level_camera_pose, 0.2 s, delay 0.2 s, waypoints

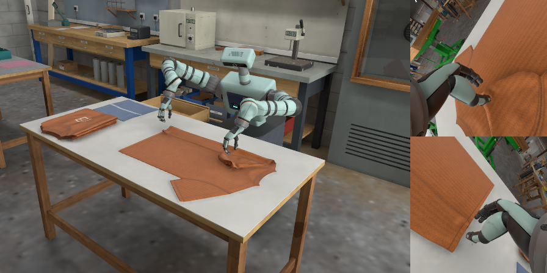R -189 692 1809, 9 99 11, -60 15 -78, 34, tips 12 16 105, 18 63 105, 3 63 105. L 140 691 1436, 9 99 7, 79 -12 61, 31, tips 12 -17 105, 17 -61 105, 4 -61 105. Base. Camera 1575, 1 40 92, 100 -3 0
R453673702509599511440515422034t500500500i500500500m500500500 L535673609509599507579488561031t500500500i500500500m500500500 B500500500

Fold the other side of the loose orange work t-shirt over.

R453667703503600504439505421042t500496500i500504500m500503500 L536667611504600503576495565042t500505500i500495500m500495500
